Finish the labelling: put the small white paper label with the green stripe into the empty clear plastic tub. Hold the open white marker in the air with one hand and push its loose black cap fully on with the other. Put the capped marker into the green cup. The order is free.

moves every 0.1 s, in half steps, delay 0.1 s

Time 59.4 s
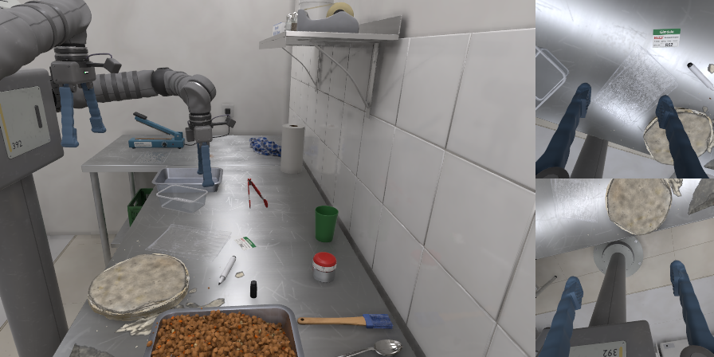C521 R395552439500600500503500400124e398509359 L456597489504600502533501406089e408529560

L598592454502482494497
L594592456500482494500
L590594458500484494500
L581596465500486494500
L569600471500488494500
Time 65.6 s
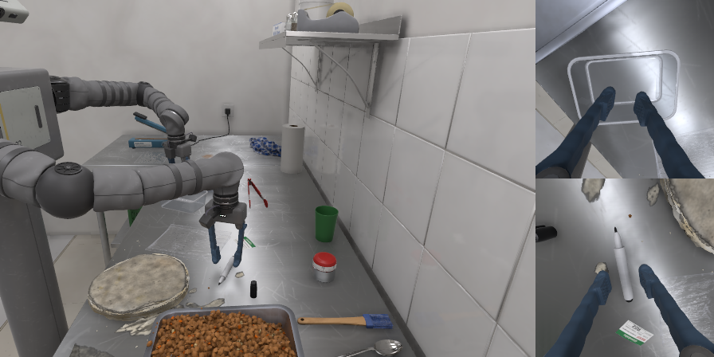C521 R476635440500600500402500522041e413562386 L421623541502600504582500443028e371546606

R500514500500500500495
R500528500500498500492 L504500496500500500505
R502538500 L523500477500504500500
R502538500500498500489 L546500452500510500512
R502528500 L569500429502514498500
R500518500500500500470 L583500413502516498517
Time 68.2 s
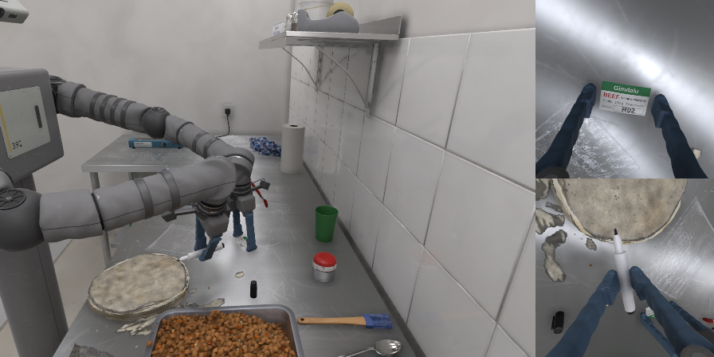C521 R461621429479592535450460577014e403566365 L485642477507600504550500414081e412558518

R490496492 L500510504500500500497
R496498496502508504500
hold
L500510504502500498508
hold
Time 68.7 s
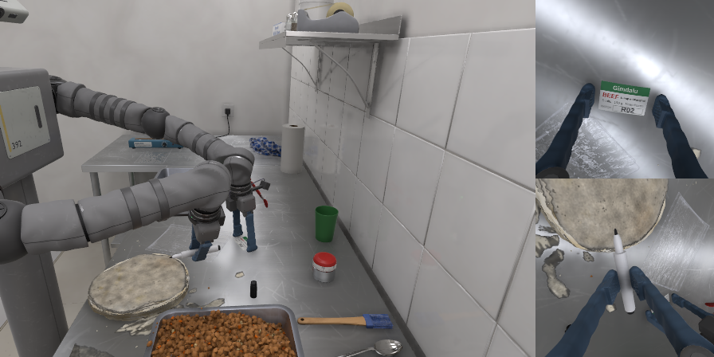C521 R459620428479588542463453580014e400569361 L485642477507600504550500414082e412558517

hold
L500510504500500500500
hold
hold
hold
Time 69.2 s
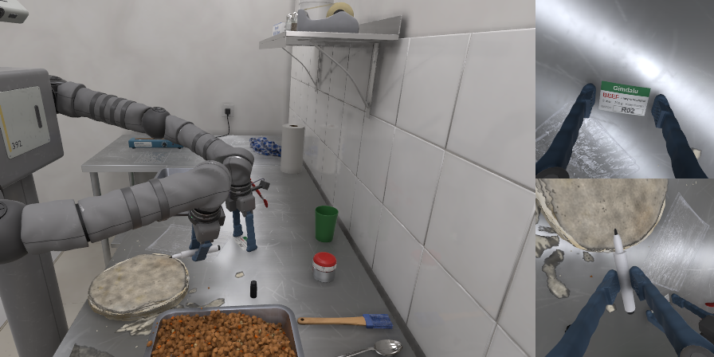C521 R459620428479588541463453580014e400569361 L485642477507600504550500414081e412558518

L500508502500500500490
L500508502500500500490
L500508502500500500490
hold
L500508502500500500490
L500508502500500500490
L500508502500500500490
L500506502500500500490
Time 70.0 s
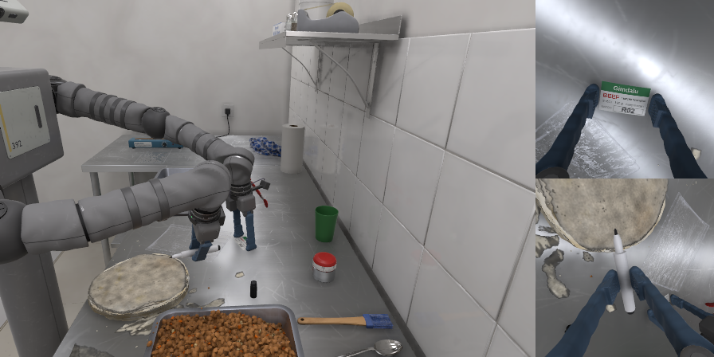C521 R459620428479589541463453580014e400569361 L486642477507600504550500414072e412558517

hold
L500508502500500498490
L500508500502500498490
L500508500502500500490
L500508500500500500490
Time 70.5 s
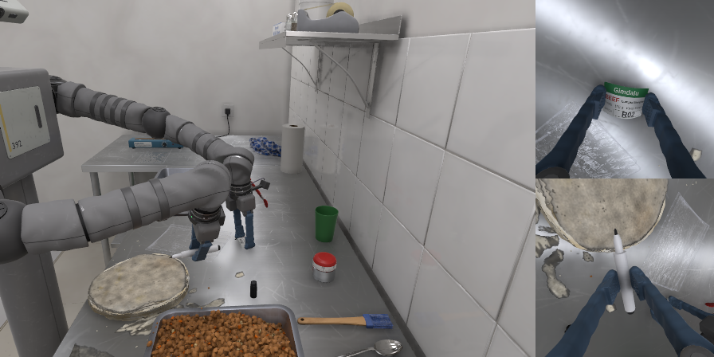C521 R459620428479589541463454580014e400569361 L485641477507600504550500414053e412558518

L498506502500500500490
L498506504500500500490
L500506500500500500490
hold
hold
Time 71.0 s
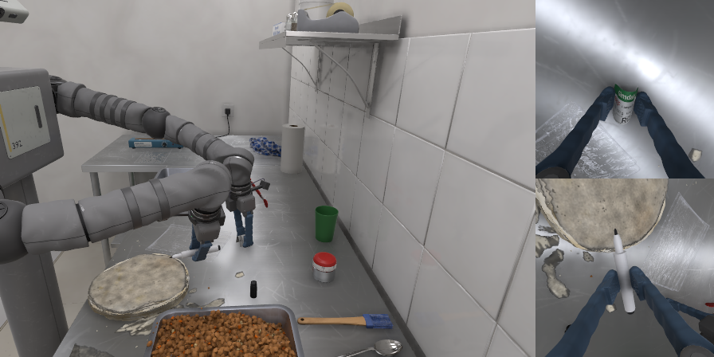C521 R459620428479589541463453580014e400569361 L486642477507600504550500414025e412558518

R494498496504510504500 L500472502
R488496494506520510500 L498436502e509468530
R482492491511530514500 L492398508500498500500e512446554
R478490489513536516500e463534469 L481384519500496500500e513436574
R477490487513538518500e457538468 L458400544500492502500e506440608
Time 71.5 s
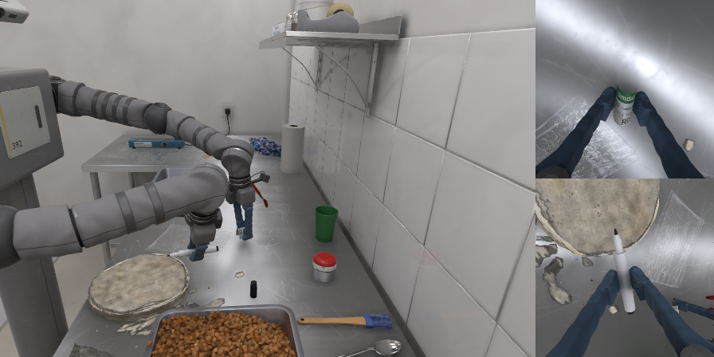C521 R457620427479586546473450582014e397571358 L485633477508600504550500414025e413553522

R475490487513540520500 L435426567500488502500e495454634
R475490487515540519500 L415462585498484504500
R475490487515540519500 L406486594498482504500
R475490487515540517500 L402500598498480504500
R477490487513540518500 L400506598498480504500
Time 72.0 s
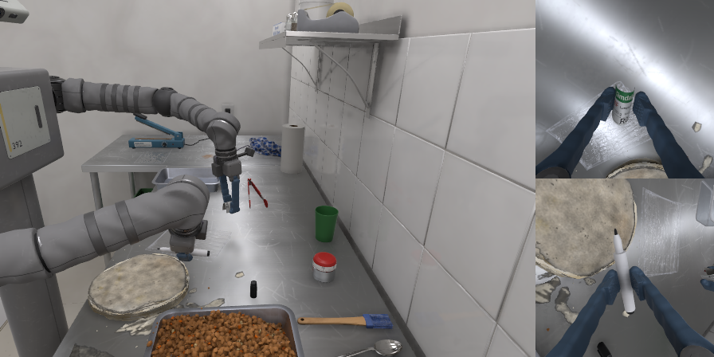C521 R452617424485578561507439579014e385580350 L470619493507600504559499419025e410545556

R477488487513540518500 L400508598498480504500
R477488485513540520500 L400510598498480504500
R475490487515538519500 L400510598500480504500
R475490487515538519500 L400510598500480504500e426510609
R477490487515540517500 L400508598500480504500
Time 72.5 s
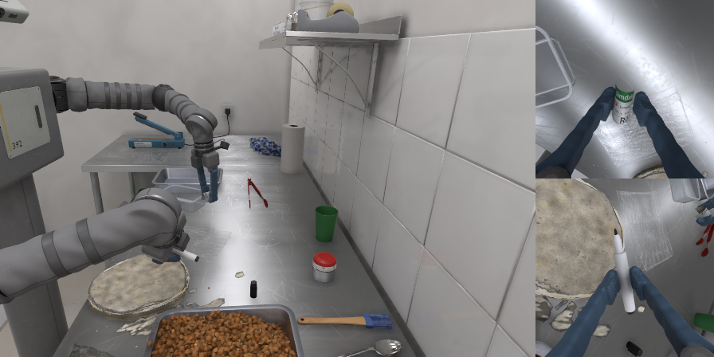C521 R447615421494571570535435568014e375585345 L451620511506600504569499427025e400545577

R477490485513540518500 L402508600498480504500
R477490485513540518500 L402508598498482504500
R477490487515540517500 L404508596498482504500
R477490485515540517500e434528489 L413508583500484504500
R477490485515540519500 L431508569500486504500
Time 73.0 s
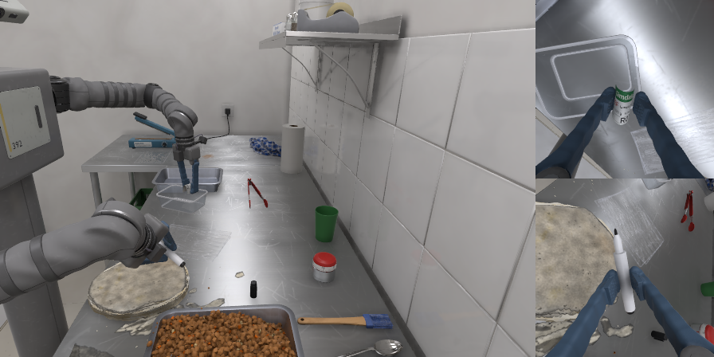C521 R442613418507563577561436547014e361590340 L431622532504600503578499438025e381546599

R477490485513538520500 L456506542
R477492485513538518500 L479502521
R477492485513538518500
R479492485515538517500
R481492487513534516500
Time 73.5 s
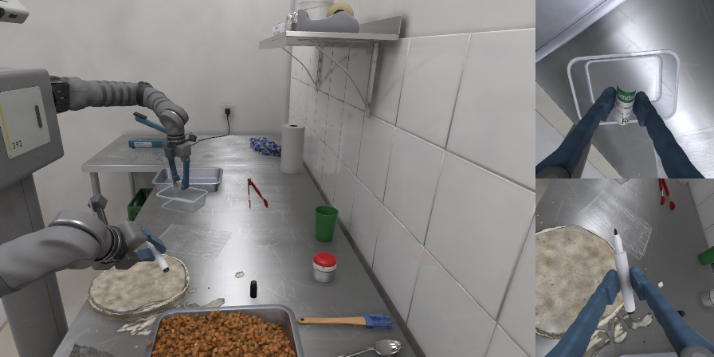C521 R437611415522558579579442520014e347595338 L421623541503600503582500443025e371546606

R486492491511528514500
R490496494506518508500
hold
hold
hold
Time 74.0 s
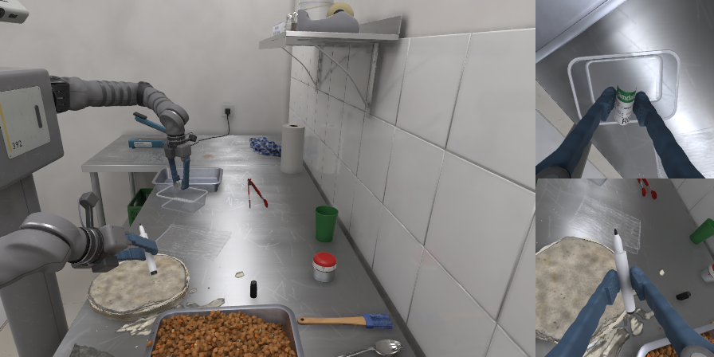C521 R435610413532554577585448501014e337598338 L421623541502600504582500443025e371546606

hold
L500522500
L500544500
L500568500
L500578500
L502572500
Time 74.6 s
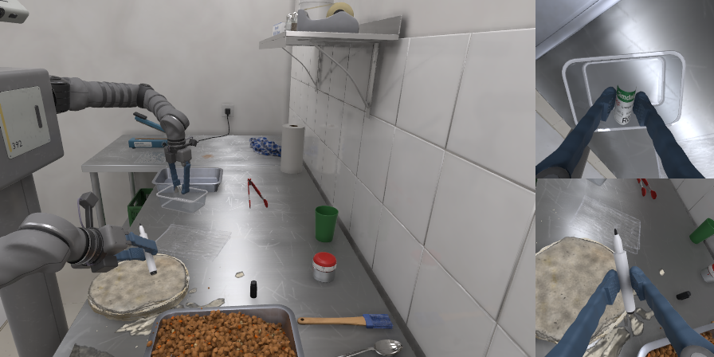C521 R435610413532554578585448501014e337598338 L421629541502600504582500442025e372549605

L500560500500500500524
L500538500
L500520500
hold
hold
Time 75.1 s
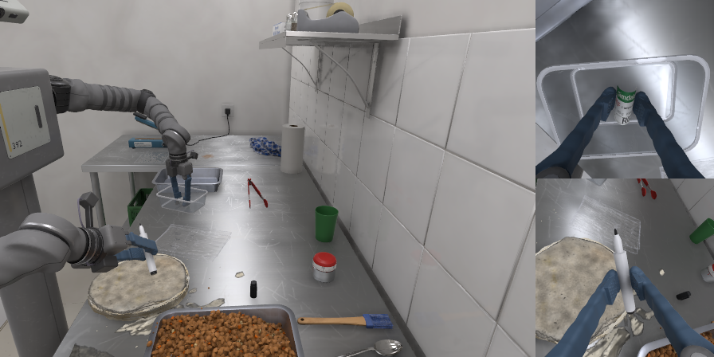C521 R435610413532554578585448501014e337598338 L422640541502600504582501443026e373554604

hold
hold
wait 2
L500466500
L500432500
L506398492500502498500
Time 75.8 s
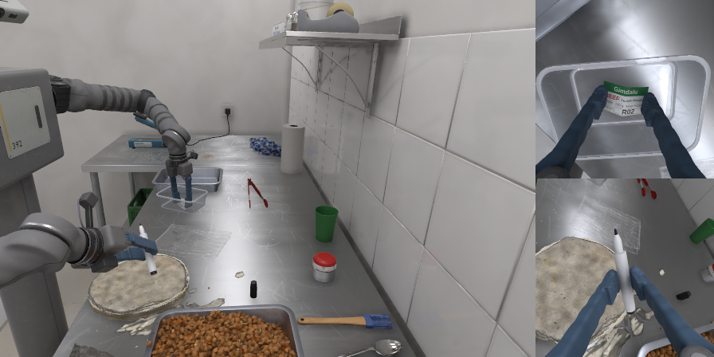C521 R435610413532554578585448501014e337598338 L421639541502600504582501443049e372553604

L513390475502508496500
L530414443504518490500
L547448412503530484500
L558478392505536480500
L561494381505540478500
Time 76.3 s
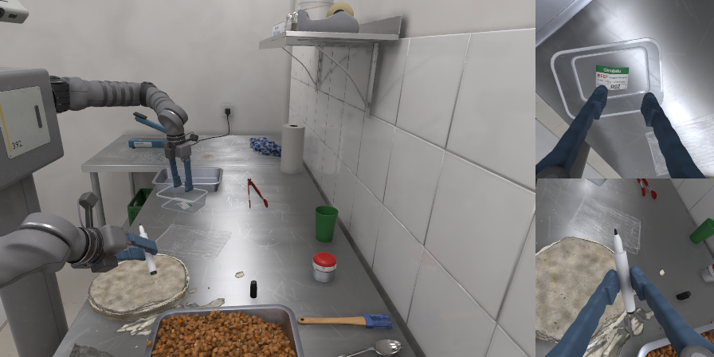C521 R435610413532554577585448501014e337598338 L426620533508600504576497436049e378546601

L563500379505540476500
L563502377505540476500
L565504377505540476500
L565504377505542476500
L563502377505542476500
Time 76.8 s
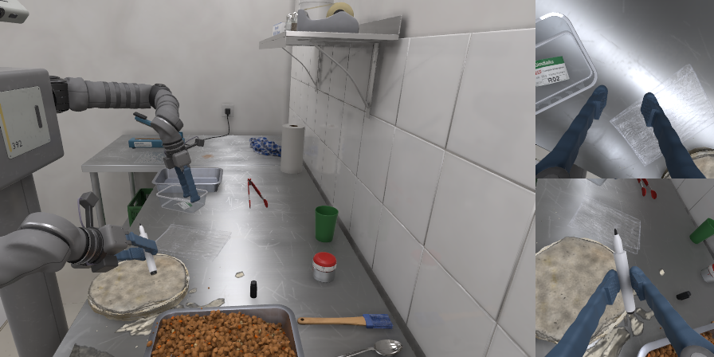C521 R435610413532555577585448501014e337598338 L439620508525597504553489416049e396546584

L563502377505542476497e551512412
L563502377503540476500
L563502377503540476500
L563502377503540476500
L563502377505542476500
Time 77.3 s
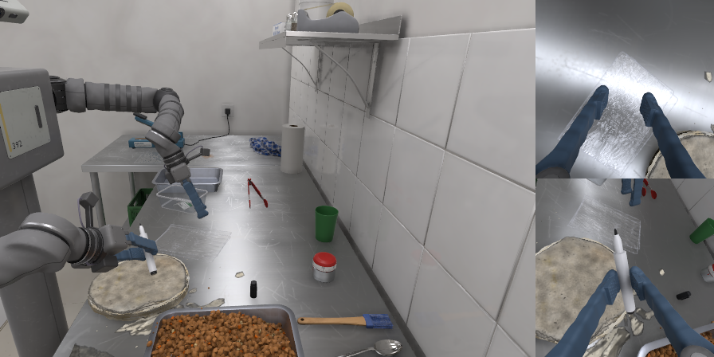C521 R435610413532554577585448501014e337598338 L453621482542591497523486404046e407547564

L563504377505542476500
L563502377505542476500e522494409
L563502377503540476500e520488407
L563502377503542476500
L563502377503542476500
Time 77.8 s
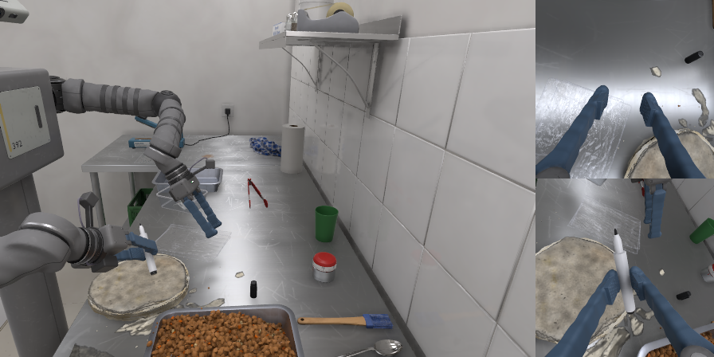C521 R435610413532554577585448501014e337598338 L467621455554583486491489401046e413547543

L563502377505540476500
L561506381505538476500
L562510389503536478500
L556518410501530482500
L551522432502520488500
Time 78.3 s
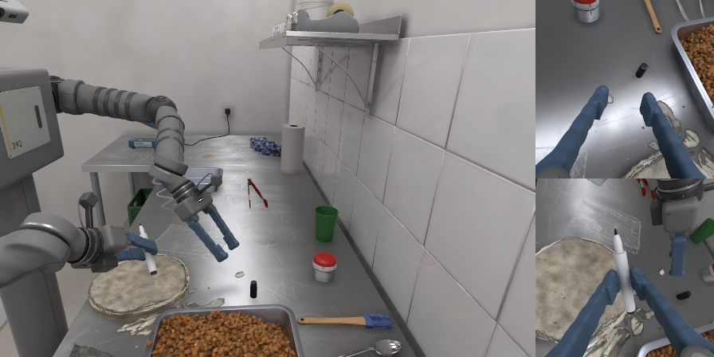C521 R435610413532554577585448501014e337598338 L480622429561574473462497408046e414550523

L534518459500512492500
hold
hold
L502502502
hold
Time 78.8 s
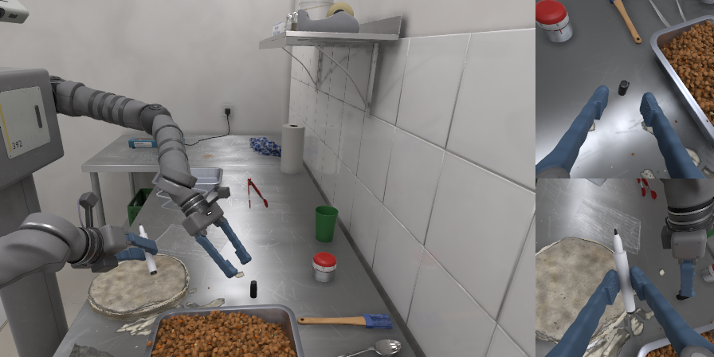C521 R435610413532554578585448501014e337598338 L486625420562571467453500412046e412555514

hold
hold
L500502504498510498500
L502502508498522496500
L504504512496532494500
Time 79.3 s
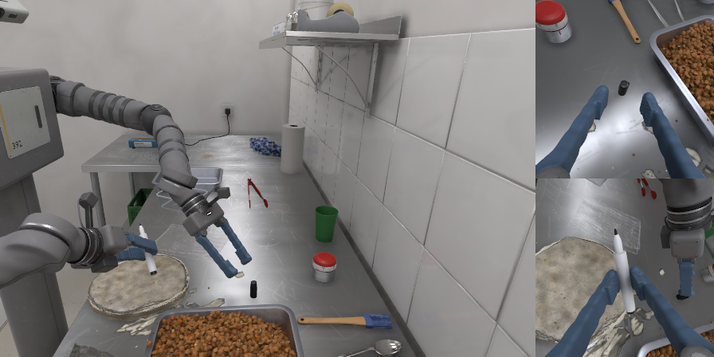C521 R435610413532554578585448501014e337598338 L486625420562570465450500413046e412555515

L507504514494540492497
L506508510494542492500
L512512506494540492492e497518534
L522524489494528494500
L531534475496514496494
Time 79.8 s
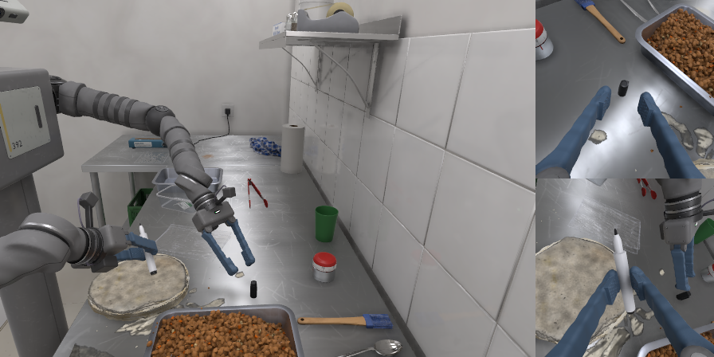C521 R435610413532554578585448501014e337598338 L488627422553566446428500430038e413558525

L535540465
L533540465
L523528475500500500500
L513516485
hold
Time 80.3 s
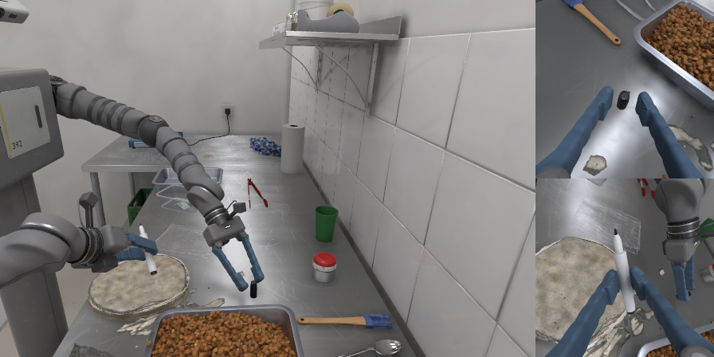C521 R435610413532554577585448501014e337598338 L494635416551564443426500433033e410564514

hold
hold
L500500500500500500466
hold
hold
hold
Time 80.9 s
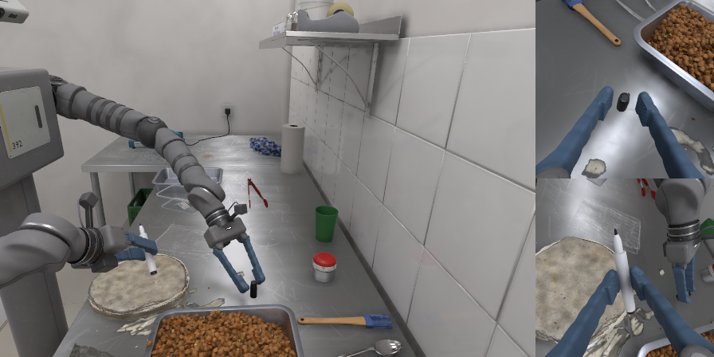C521 R435610413532554578585448501014e337598338 L495635416551564443426500433033e409564512

hold
hold
hold
hold
R524500509502510506500 L500470504498498500500
R551500518506520510500 L498440508496498502500
